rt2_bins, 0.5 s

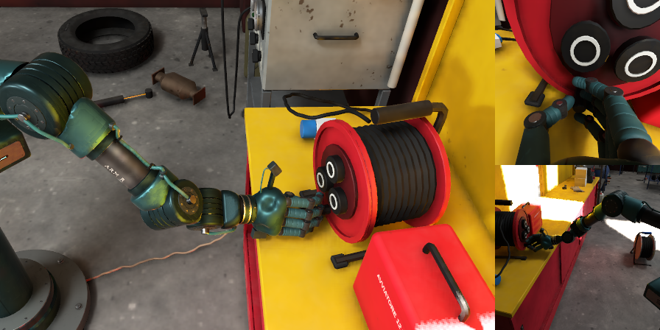R 766 516 754, 53 80 -27, 84 -46 29, 10, tips 0 -14 142, 35 1 143, 12 12 146, -12 17 148, -35 1 143. Camera 1046 -59 1501, -45 55 -71, 75 66 3

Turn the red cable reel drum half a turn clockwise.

0 98 148 149 176 210 111 254 128 128 128 128 127 128 128 127 128 128 126 127 128 127 128
